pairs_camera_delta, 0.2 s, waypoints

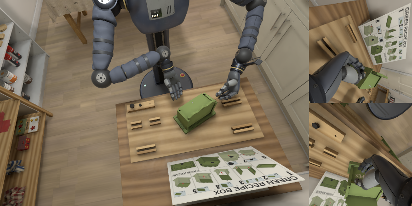R 97 -32 858, 23 94 -24, 25 19 95, 28, tips 15 25 124, 21 68 125, 4 68 125, -13 68 122, -28 70 109. L 319 -36 798, -84 53 -13, -46 -82 -34, 6, tips 15 -35 124, 21 -57 126, 4 -55 125, -12 -50 121, -28 -52 109. Camera 1685, -12 -41 -90

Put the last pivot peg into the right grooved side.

R: position x=-21 y=+4 z=+5 rotation rx=+9.9 ry=+7.3 rz=+6.3 thumb thumb_x=+0 thumb_y=+0 thumb_z=+0 index index_x=+0 index_y=+0 index_z=+0 middle middle_x=+0 middle_y=+0 middle_z=+0 ring ring_x=+0 ring_y=+0 ring_z=+0 little little_x=+0 little_y=+0 little_z=+0 | L: position x=+0 y=+0 z=+0 grip=-6 thumb thumb_x=+2 thumb_y=-15 thumb_z=-5 index index_x=-1 index_y=+11 index_z=-4 middle middle_x=+0 middle_y=+4 middle_z=-2 little little_x=+0 little_y=-1 little_z=+0
